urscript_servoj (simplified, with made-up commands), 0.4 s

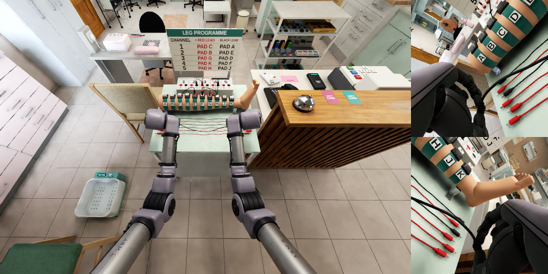R joints 35 -13 74 -35 -72 5, 661 -245 964, 1 -34 -94, 99 -13 6, 0, tips 15 35 108, 22 56 109, 5 45 63, -12 43 56, -28 40 51. L joints 35 -10 76 -32 -72 3, 661 263 964, 3 34 -94, -99 -11 -7, 0, tips 15 -35 108, 22 -56 109, 5 -45 63, -12 -43 56, -28 -40 51. Torso joints 802. Base. Head 0 60. Camera 227 0 1579, 50 0 -87, 0 -100 0
right: servoj([0.6134, -0.2238, 1.2905, -0.6155, -1.2585, 0.0818])
right: rq_move(255)
right: set_thumb([0.015, 0.035, 0.108])
right: set_index([0.022, 0.056, 0.109])
right: set_middle([0.005, 0.045, 0.063])
right: set_ring([-0.012, 0.043, 0.056])
right: set_little([-0.028, 0.040, 0.051])
left: servoj([0.6043, -0.1818, 1.3196, -0.5537, -1.2520, 0.0487])
left: rq_move(255)
left: set_thumb([0.015, -0.035, 0.108])
left: set_index([0.022, -0.056, 0.109])
left: set_middle([0.005, -0.045, 0.063])
left: set_ring([-0.012, -0.043, 0.056])
left: set_little([-0.028, -0.040, 0.051])
set_torso([0.802])
set_base([0.000, 0.000, 0.0000])
set_head([0.0016, 1.0477])

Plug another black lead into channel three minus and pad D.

right: servoj([0.7127, -0.2304, 1.5285, -0.3237, -1.6201, 0.0476])
right: rq_move(254)
right: set_thumb([0.017, 0.044, 0.104])
right: set_index([0.021, 0.048, 0.104])
right: set_middle([0.005, 0.044, 0.064])
right: set_little([-0.027, 0.040, 0.051])
left: servoj([0.6999, -0.0619, 1.5743, -0.1479, -1.6362, 0.0372])
left: rq_move(254)
left: set_thumb([0.017, -0.043, 0.105])
left: set_index([0.021, -0.048, 0.105])
left: set_little([-0.027, -0.040, 0.051])
set_head([0.0046, 1.0483])
